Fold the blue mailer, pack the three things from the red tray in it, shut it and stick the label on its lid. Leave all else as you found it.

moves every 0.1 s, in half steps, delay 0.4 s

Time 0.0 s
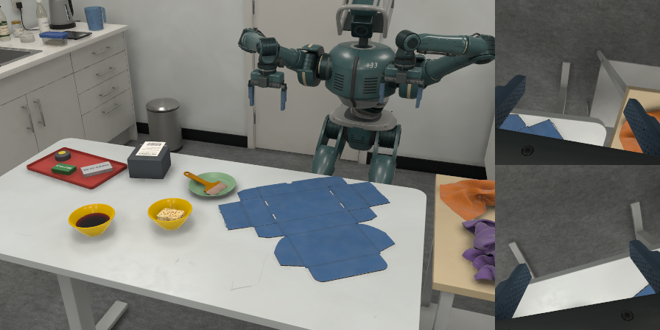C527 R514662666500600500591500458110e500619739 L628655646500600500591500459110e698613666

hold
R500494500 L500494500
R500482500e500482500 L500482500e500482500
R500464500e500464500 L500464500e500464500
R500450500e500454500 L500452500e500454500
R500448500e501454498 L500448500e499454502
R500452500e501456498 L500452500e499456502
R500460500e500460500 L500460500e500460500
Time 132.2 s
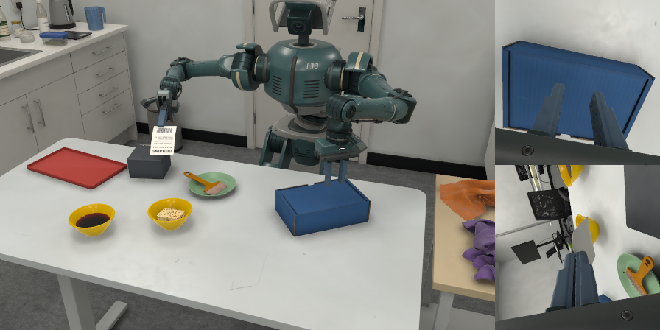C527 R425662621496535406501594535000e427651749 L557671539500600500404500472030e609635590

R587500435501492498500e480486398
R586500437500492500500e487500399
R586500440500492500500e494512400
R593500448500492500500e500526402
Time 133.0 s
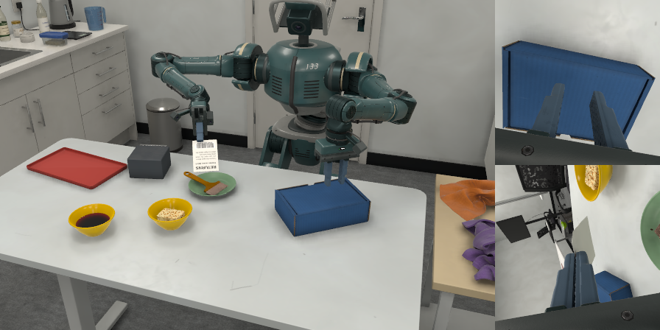C527 R461662592508536407497593536000e415634708 L557671539500600500404500472030e609635590

R606498481500492500500e542564412
R603496478500492500500e556572414
R603498478500492500500e565564416
R605500477500494500500e566540417
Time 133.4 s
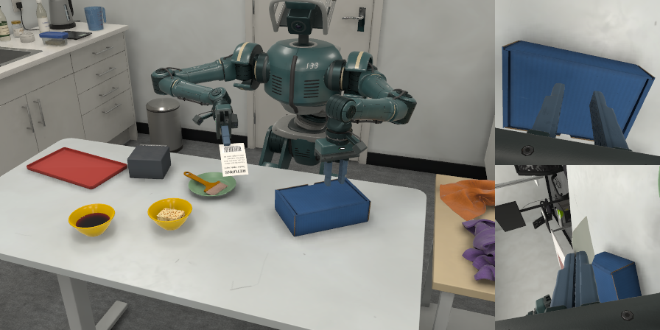C527 R482663586512536408495593536000e419644689 L557671539500600500404500472030e609635590

R602502474500494500500e569518420
R599502464500492500500e570506425
R596502456500492500500e573502431
R591502449500492500500e572498438
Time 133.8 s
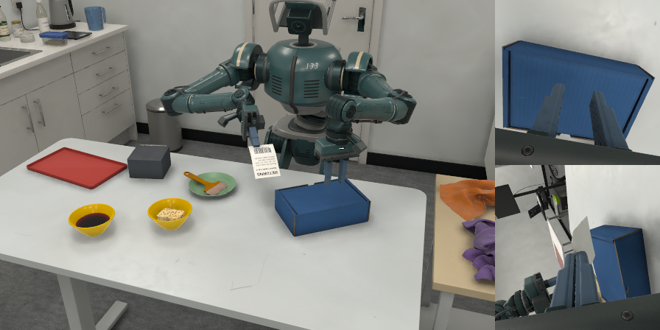C527 R505662581518537409493593536000e430658670 L557671539500600500404500472030e609635590

R590502445500492500500e574496445
R591502441500490500500e578492449
R582502444500492500500e573492458
R551502465500494500500e545494475
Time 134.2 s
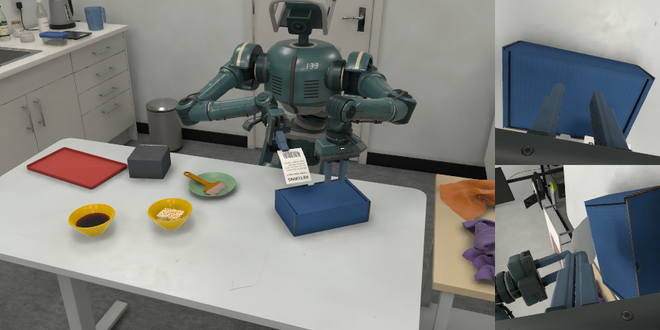C527 R526663573522537410491593536000e445660654 L557671539500600500404500472030e609635590

hold
R498500499
hold
R500506500 L500502500
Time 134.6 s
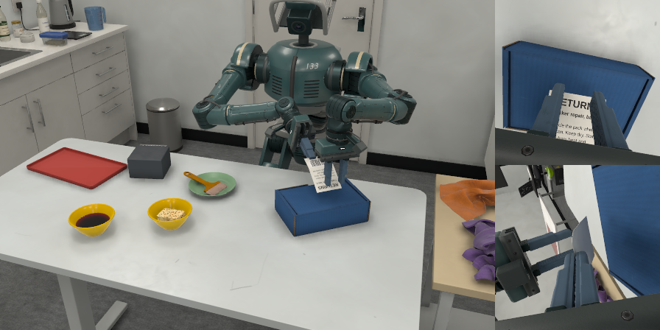C527 R544663561527538411489593536000e461659643 L557671539500600500404500472030e609635590

R496536502509500502500 L496514505500498500500
R495568503517500504500 L492526512
R495576506515500505500e500518506 L493534515500498500500
R498562509509500502500 L494538513500496500500
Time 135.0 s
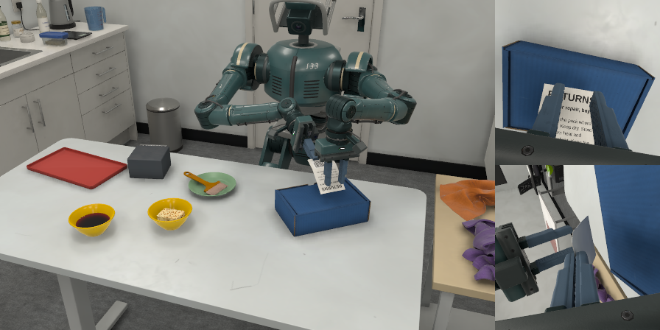C527 R545664561528537412488593536000e463658642 L557671539500600500404500472030e609635590

R497552510 L494550510
R497542510 L496562507
R498526509 L499558504
L500540500
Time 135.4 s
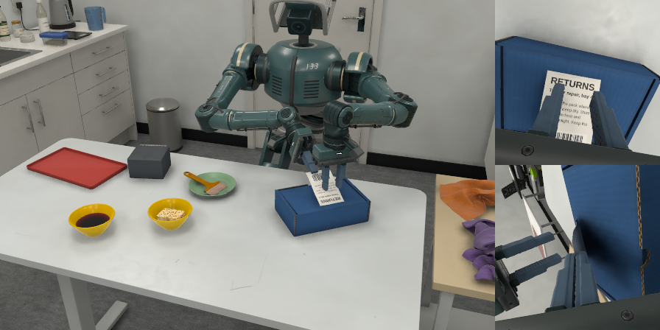C527 R544676562527546415486589544000e464662643 L556676542500600500404500470030e610638590

L500520500
hold
hold
R498500499500500500500 L500510500
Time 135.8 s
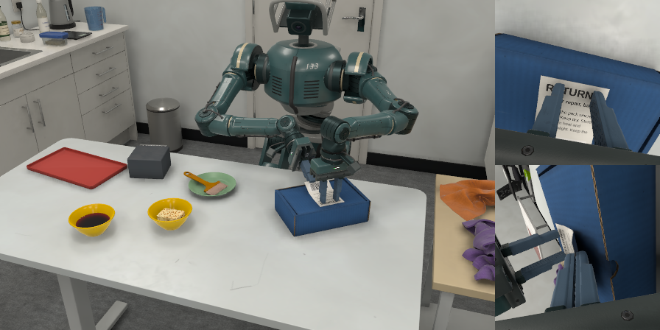C527 R543684563527547416486588545000e463666645 L555688543500600500405500469030e612643590

hold
hold
hold
R500500500500500500512
